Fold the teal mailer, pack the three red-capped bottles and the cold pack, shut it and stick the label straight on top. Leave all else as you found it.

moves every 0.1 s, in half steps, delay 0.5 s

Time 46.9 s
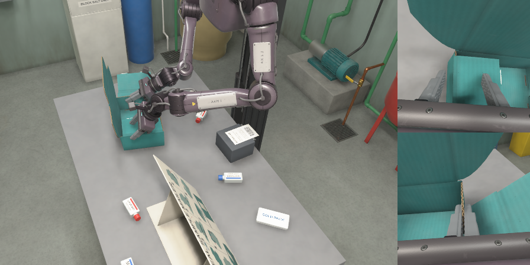C545 R427769565414547480478500597002e498697641 L442763510445583509484479596059e557693489

L508534488
L507518492499500497488
L506510489
L505506491500502500490
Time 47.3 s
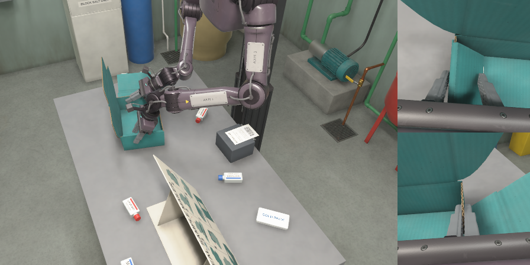C545 R427769566414548481478500598002e498697641 L444774511456590494479496598046e550694491

L505506491500500500490
L505504498500500500490
L504504499500500500490
L504502501500500500492
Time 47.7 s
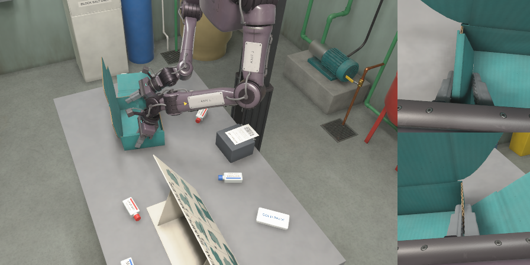C545 R427769566414547481478500598002e498697641 L445778509459591491478500597026e548694491

hold
hold
hold
hold
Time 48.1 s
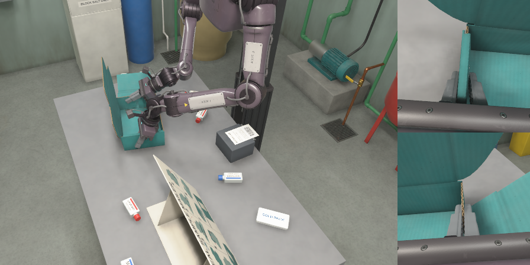C545 R427769566414547481478500598002e498697641 L445778507458590491478500597013e549694491

hold
hold
hold
hold
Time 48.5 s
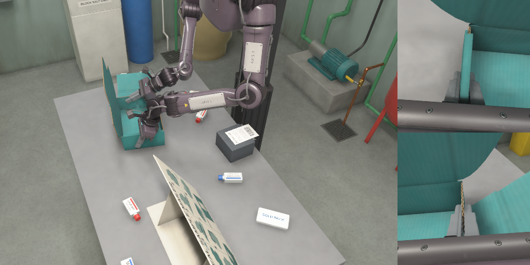C545 R427769566414547481478500598002e498697641 L445778507458590491477500597010e549694491

hold
hold
L502502507500502500496
hold
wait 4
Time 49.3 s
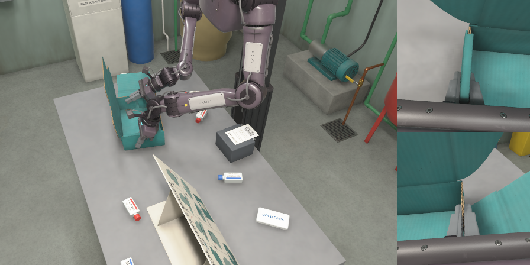C545 R427769566414548481478500598002e498697641 L445778507458590491477500597009e549694491

L501494503e496498494
L502484501
L503478499
L502478501
L501486503
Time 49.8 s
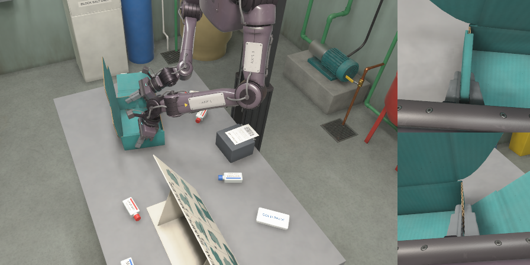C545 R427769566414548481478500598002e498697641 L445778507458590490478500597009e549694491

L501496504507502498500
L501508504
L502516505
L503514503
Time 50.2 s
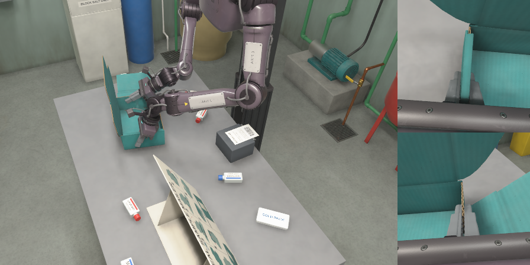C545 R427769565414547480478501597002e498697641 L446776506458590488477503597009e550693489

hold
hold
hold
R499500502499500504520
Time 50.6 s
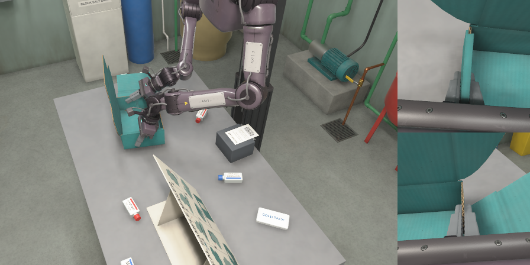C545 R427769565414547480478501598002e498697641 L445777506458590489478502597009e549693489

hold
hold
hold
hold
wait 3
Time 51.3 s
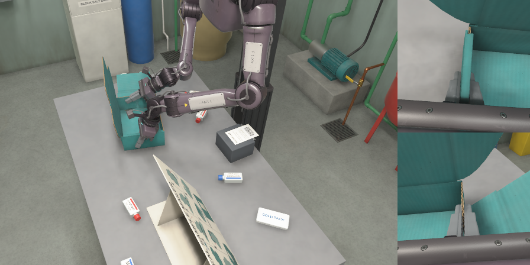C545 R427769565414548481478500598002e498697641 L446778506458590490478500597009e549694490

R509504503503500492510
R525506509507500473500
R534506512509500457500
R537512511510500448500
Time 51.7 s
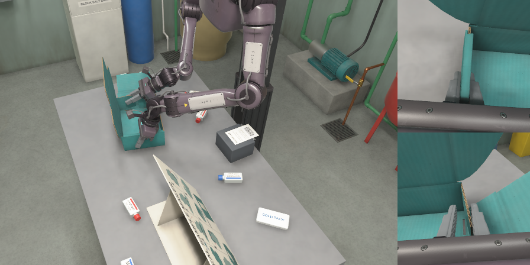C545 R427769565414547480478500598022e498697641 L446778506459591490478501597009e549694490

R533520509512498447490
R526522505510498453500
R519518500508500467482 L500500500
R511510498503500484500 L502502501
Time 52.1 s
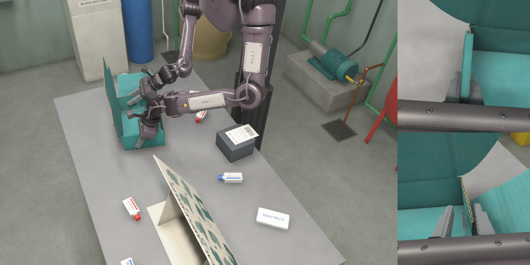C545 R431770566424563483478500598032e498696646 L446778506459591491478500598009e549694490

R506506496501500496486 L501502503500500500510
L503502503500500500504
hold
R502500501500500500500
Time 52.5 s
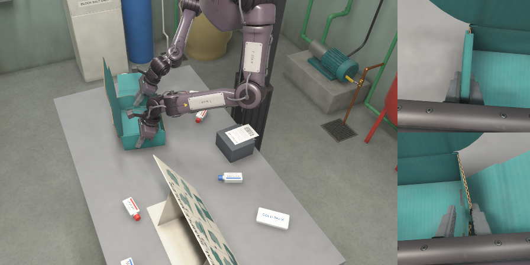C545 R437774568449585488478500597014e499695649 L446778506459591491478500598009e549694490

hold
hold
hold
hold
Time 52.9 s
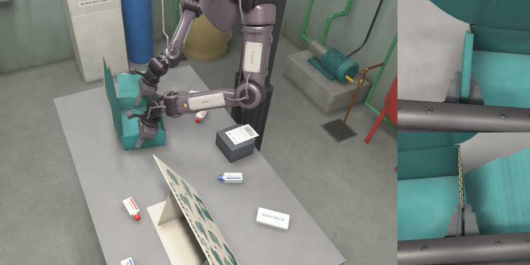C545 R437775567451586489478500597002e500695648 L446779507459591491478500598016e549694490

R502502501
R502510501
R502518501
R502524501e494502492 L500500500
R501526503 L500502500500500500493
hold
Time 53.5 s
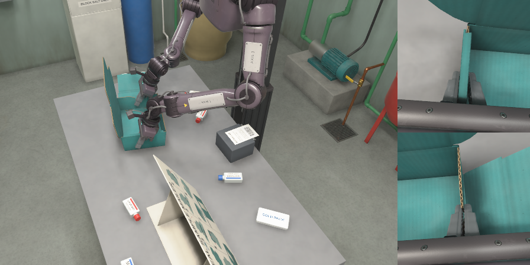C545 R437775567451586489478500597002e500695648 L446779507459591491478500598013e549694490

R504522501 L500508500
L500514500
L500520500
L499528504
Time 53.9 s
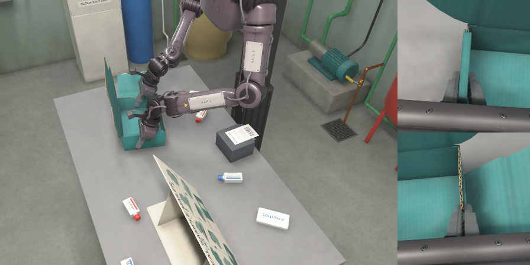C545 R437776567451586489478500597003e499695647 L446779507459591491478500598013e548694490

L499532504
L501534503
L501532503502500501510
hold
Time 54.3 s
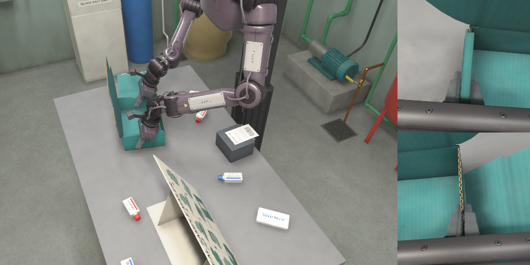C545 R437777567451586489478500597002e499695647 L446779506459591490478500597009e548694491

hold
hold
hold
hold
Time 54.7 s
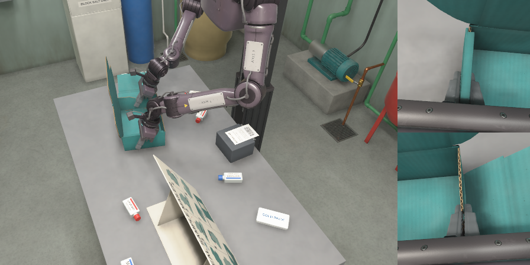C545 R437777567451586488478500597002e499695646 L446780506459591490478500597009e547694491

L498528499497500503500
L499530496490500503500
L500532494489500502500
L501536492489500502500
L501538492489500502500
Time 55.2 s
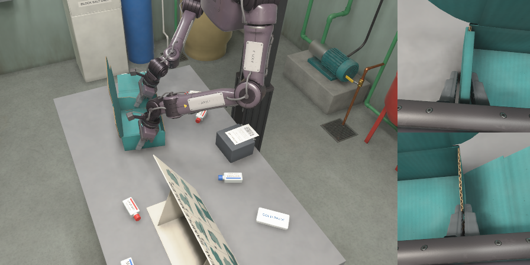C545 R437777567451586488478500597002e499696647 L446780506460591491478499598020e547694491

hold
R506514502
R506508502
R506506500501500498511 L498530499500500506496
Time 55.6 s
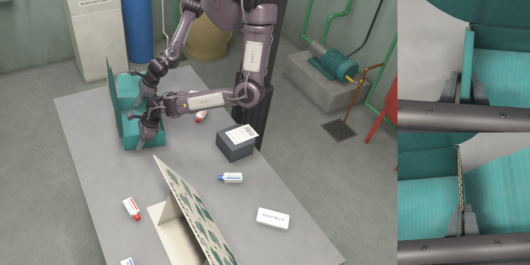C545 R437777567450586488478500597002e499696647 L446780506461591488478504598020e546694491

R504504499 L495514507510500508500
R504494501501500498520 L495504509512498508488
R501470503500500500500 L496500505506498508500
R497434508499500504513
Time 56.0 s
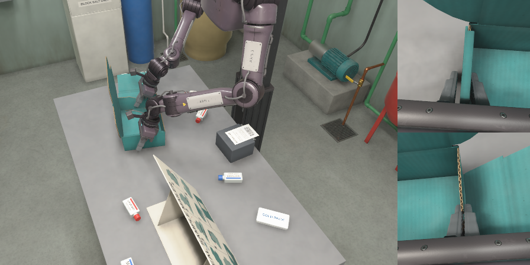C545 R437777567450586489478500598002e499696647 L446780505462591485478507597020e546694491

R497402514498500506500 L499500502
R490384528499500510507 L499500502498500506497
R479384548497500514500e474462567
R467404571495500513508e494452583 L500502500
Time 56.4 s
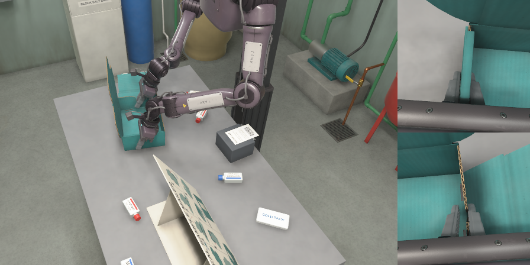C545 R437776567451587489478500598022e499695649 L446780507461592491478500598010e548694491

R457438597492500510500e531442592
R451472614491500507506e552434588
R453504621490498503500e546432573
R455524622492496499505e526434560
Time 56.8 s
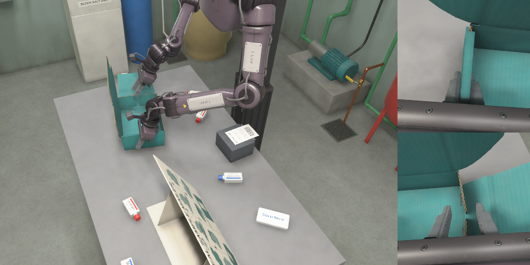C545 R435754571446583487477500597040e495689661 L446780507460591491478500598009e548694491

R455530622492496499500e505436551
R462522597494498500500
R481510548496500499500
hold
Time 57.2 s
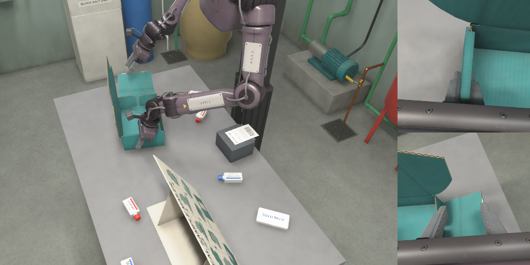C545 R425742593441579483477504597054e503675680 L446780507460591491478500598009e548694491

hold
hold
hold
hold
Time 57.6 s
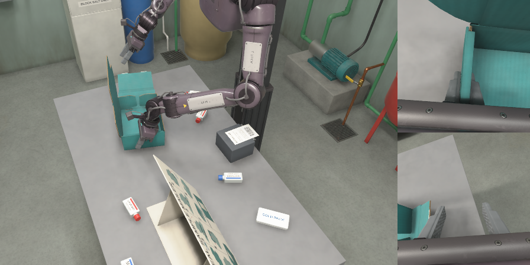C545 R416748616442578477475510596059e504665687 L446780507460591491478500598009e548694491

R503500499
hold
R503500499
hold
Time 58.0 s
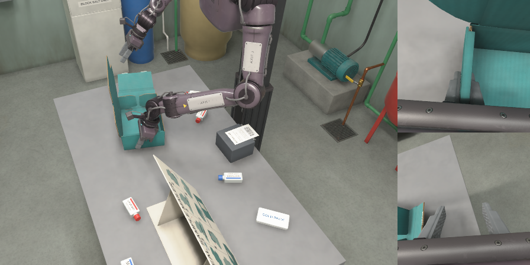C545 R416748616442578477475510596059e504665687 L446780507460591491478500598009e548694491

hold
R514484471502500501496
R528470440504500499491
R537482420507502498500
R541504408508502496485
R543514403507502498500
R543514401507502498495e472556441
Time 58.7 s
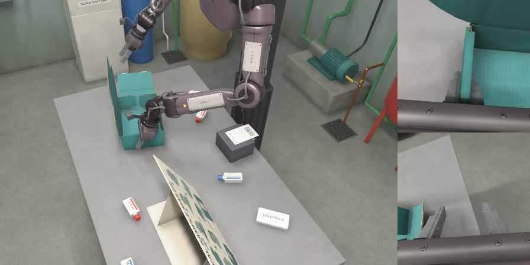C545 R417747613442578477475510596059e504666687 L446780507460591491478500598009e548694491

R545514403507502498500
R543518407507500498495
R540536417506500496500
R535556430505502493497
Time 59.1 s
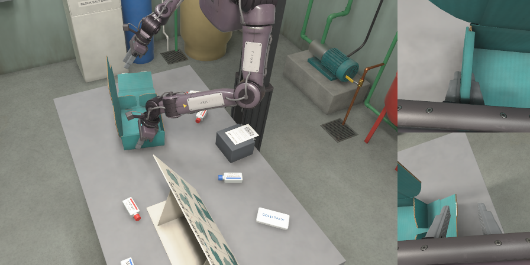C545 R426746595443580482477505597044e504677677 L446780507460591491478500598009e548694491

R526574456503502491500
R514584479503500492500e514522460
R508574496500500494500
R504554501500500494490
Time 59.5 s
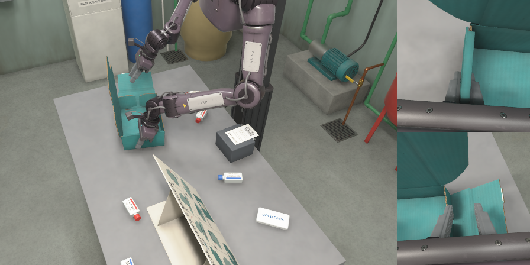C545 R434752575445583487478501597034e495688662 L446780507460591491478500598009e548694491

R504538501
R503526499500500500492
R503516497 L501492498
R502508494500500500486 L503484499499500504515
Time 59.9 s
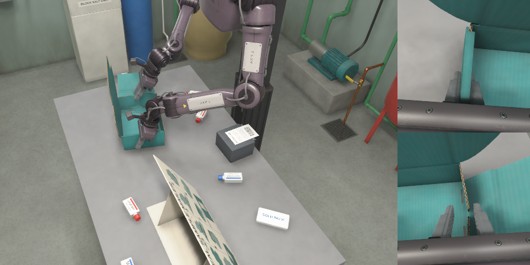C545 R438768568450586489478500598031e497694652 L446780507460591491478500598009e548694491

L500484500
hold
R502500501500500500500
R502500501
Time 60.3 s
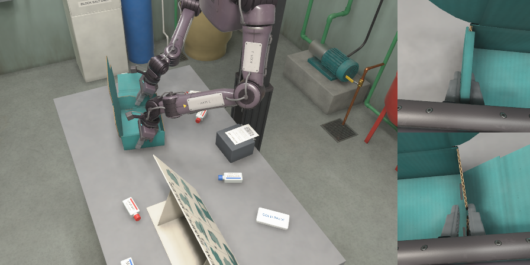C545 R438775568451587490479500598014e498695649 L446780507460591491478500598009e548694491

R502506501
R502514501
R501518503
R503522503 L500500500500500500482
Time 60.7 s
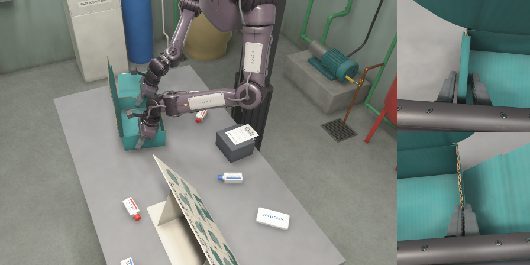C545 R438775567451587489478500598002e498695648 L446778507459591491478500598024e549694490

R503522503
R505520504
R505518504
hold
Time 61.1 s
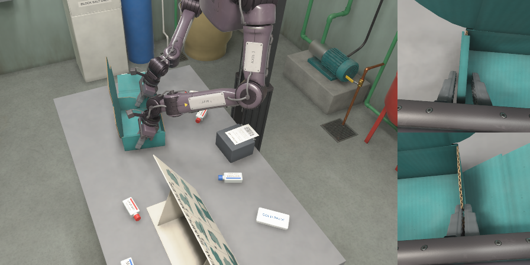C545 R438776567452587489478501598002e499695648 L446778507459591491478500598024e549694490

hold
hold
hold
hold
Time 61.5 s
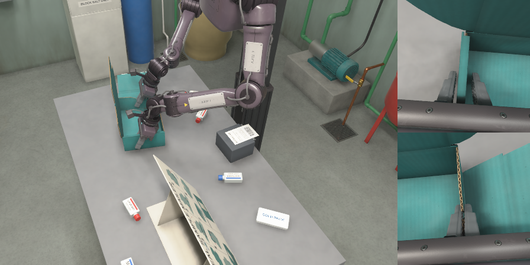C545 R437777567452587489478500598002e499695647 L445778507459591491478500598024e549694491

L501504504
L501512504
L501518504
L501526504
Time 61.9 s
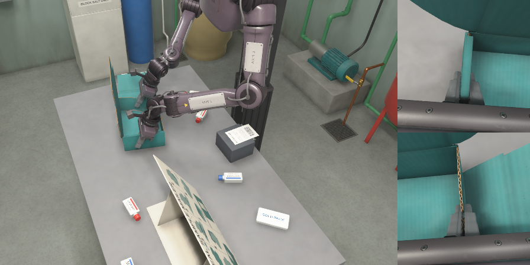C545 R437777567451587489478501598002e499695647 L446778506459591490478500598009e549694490

L502534505502500501504
L502538505
L502534505
L502532505500500500510
L502532505502500501509
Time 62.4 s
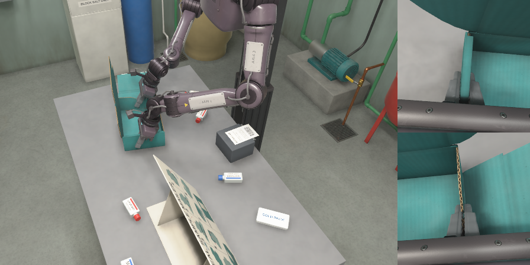C545 R437777567451587489478500598002e498695647 L446778506458590490478500598010e548694491

L502530505499500502500
L502530501495500502500
L503530497489500500500
L504536495487500500500
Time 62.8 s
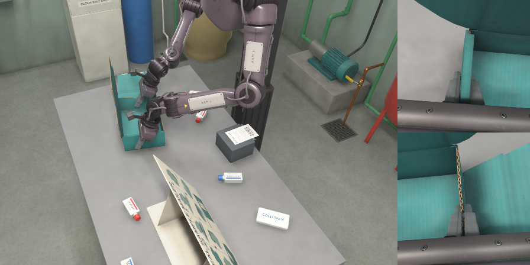C545 R437777567451587489478500598002e498695647 L446780506459591490478500598020e548694491

L502542494489500502500
L501542496
hold
R508510503
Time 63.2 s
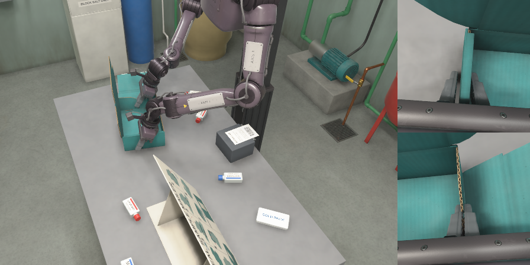C545 R437777567451587489478500598002e498696647 L446780506461591489478503598019e547694491

R508504503502498501511 L500540500498500506497
R506502502 L500522506506498506500
R502498501500500500520 L499506510512496508500e512498496
R499480504 L499502508507498509500
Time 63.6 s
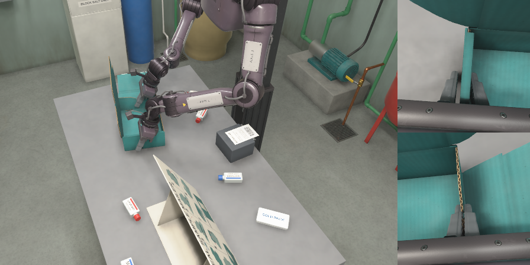C545 R437777567451587489479500598002e498696647 L446780505462591485479507597019e546694491

R496450505499500502531 L500502506502500505492
R496414511498498506500 L503502503
R491390518497498508514e475474548
R481384536496500511500
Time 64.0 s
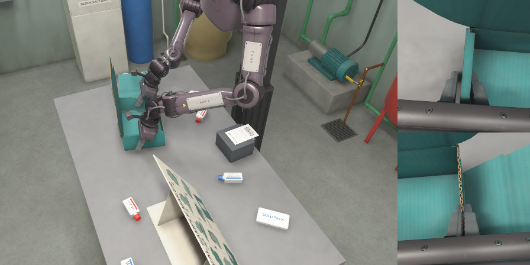C545 R438777567451586489479500598002e499696648 L446780506461591490478501598016e548694491

R471392560495500513508 L503504503499500502497
R461422586493500513500
R453454609492500510506
R452492619492498506500e543430583
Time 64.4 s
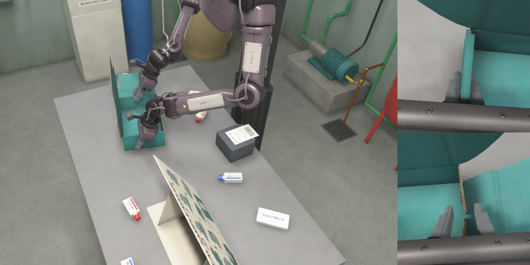C545 R437760569448585488478500597040e496692656 L445780506460591491478500598009e548694490

R453516621491496501505e524428570
R455528622492496497500e508430556
R458526614492498497500e497438544
R474514569
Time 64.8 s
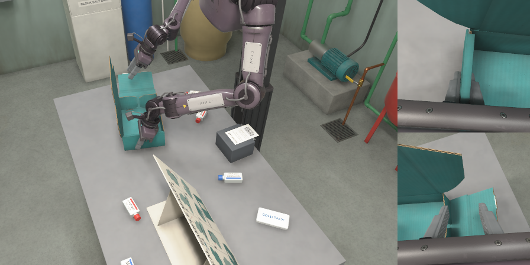C545 R428742587441579484478503597054e499680674 L445780506460591491478500598009e548694490

R493504521 L502502501
R502498501500500500500
R503498497
hold
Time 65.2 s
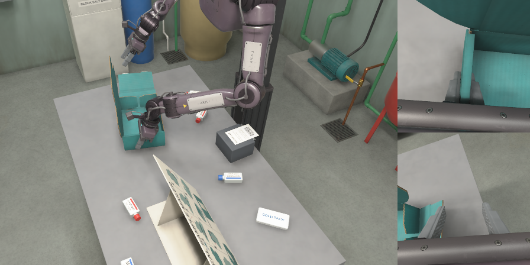C545 R418747613442578477475510596059e502665687 L446780507460591491478500598009e548694490

R503508499
R511546493496498501500
R517584483490498499500
R520588467492498499500
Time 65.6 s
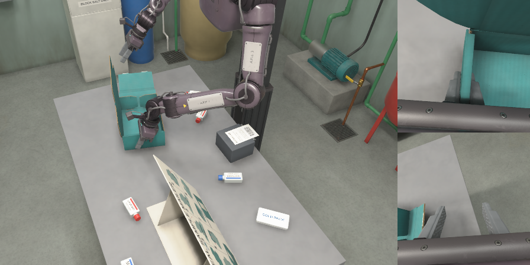C545 R416747615443578476475510596059e502663688 L446780507460591491478500598009e548694490

R517564451494498500500
R519508435494498500500
R518458424492496499500
R518446426
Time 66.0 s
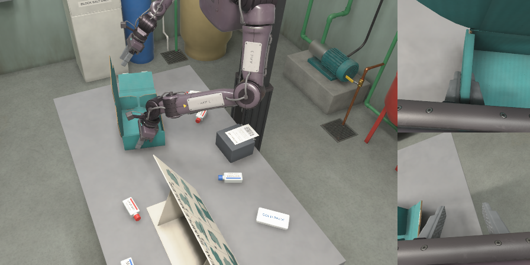C545 R418758614443578473474514596059e504669684 L446780507460591491478500598009e548694490

R515456433498500499500e495514485
R516466431498500499500
R516472429
R518476426496498499500
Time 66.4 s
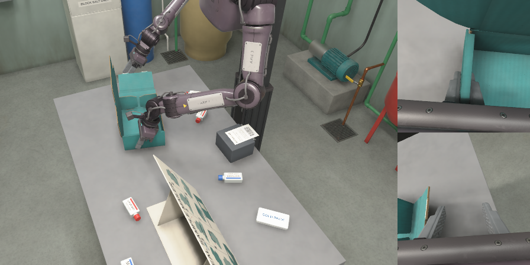C545 R422761601444576468472520594059e506677678 L446780507460591491478500598009e548694490

R518480426494498498500
R517494434496498499500
R516508442499498497500
R517524451500498494500
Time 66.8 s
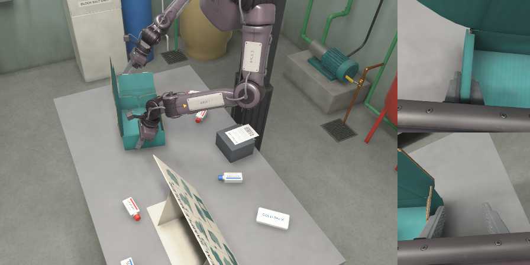C545 R425753586445576467472521594059e505681673 L446780507460591491478500598009e548694491

R518534455501498492500
R522544457502498488500
R524548462505498487496
R523552476515500486500
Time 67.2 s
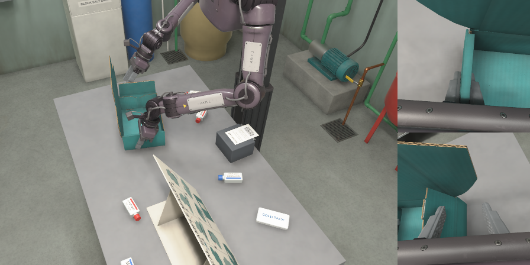C545 R428752571446576464472524593059e505688664 L446780507460591491478500598009e548694490

R520554492527504488491
R515554501531506492500
R511554506525504494487
R507552511520504497500
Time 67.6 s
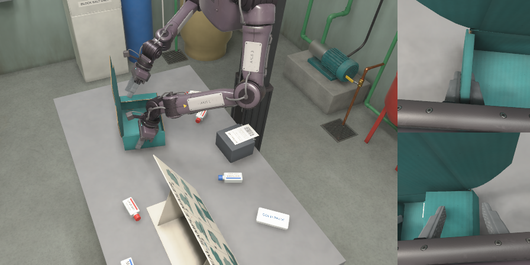C545 R431761562453581465473524593059e504693655 L446780507460591491479500598009e548694490

R501544515516504497474e476504477
R499526515509502499500
R501510509503500499490
R501504509500500500490
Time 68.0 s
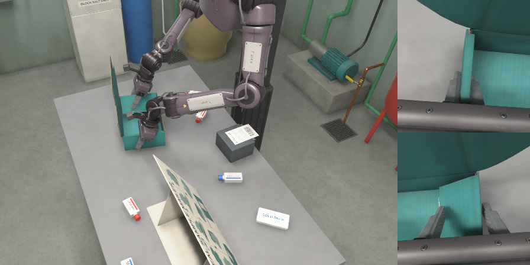C545 R434773561458589484477507597059e499696645 L446780507460591491479500598009e548694490

R500502511
R500502511
hold
hold
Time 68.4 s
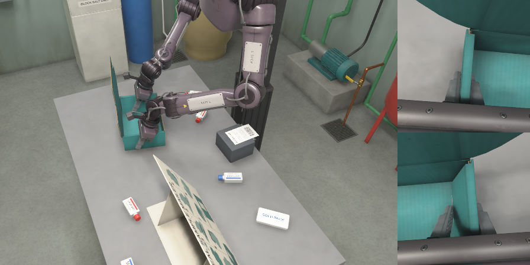C545 R434779564458590491479500598031e496696643 L446780506460591491478500598009e548694490

R500502506503500499490
R500502506503500499490
R501502504504500501490
R500494506504500501490
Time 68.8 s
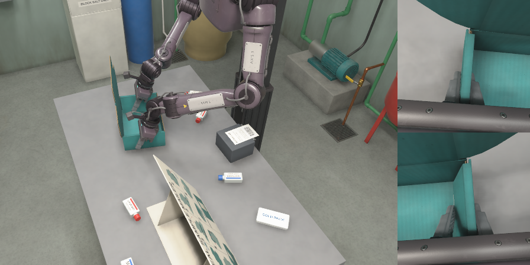C545 R434778565458590490479501598028e497696644 L446780506460591491479500598009e548694490

R499484508504498501490
R499480508502498501490
R501480504502500501491
R501486503502500501492
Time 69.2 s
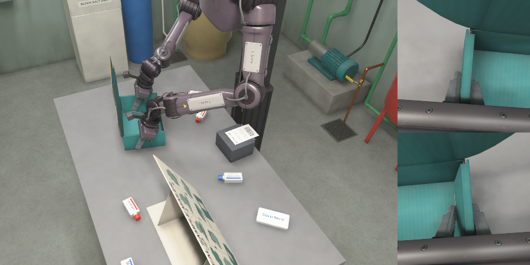C545 R434778565459590490479501598024e497696644 L446780506460591491479500598009e548694490

R503496499
R503508497
R503518497
hold
